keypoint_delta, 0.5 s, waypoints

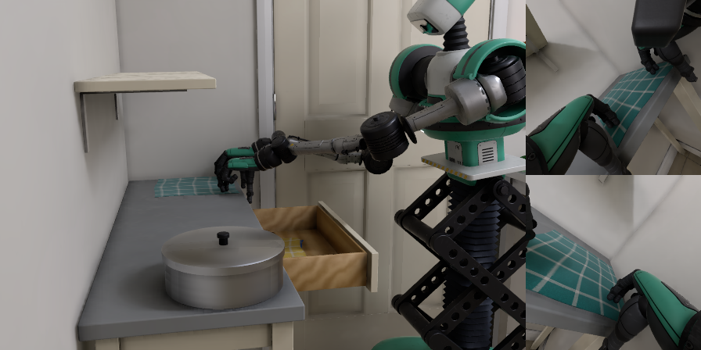R -136 383 1778, -47 88 5, -88 -47 8, 70, tips 6 -23 118, 21 61 126, 4 64 127, -10 42 60, -22 41 54. L -105 382 1598, -41 90 13, 84 43 -33, 69, tips 10 22 118, 21 -60 125, 4 -64 127, -10 -40 66, -21 -39 60. Base. Camera 1211, 0 21 98, 100 2 0

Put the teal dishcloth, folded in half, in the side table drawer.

R523508502483495502495492500t500500500i500499500m500495499r500500499l500500500 L523508501479495508492489502t500501500i500501500m501504499r500500500l500500500 B500500500
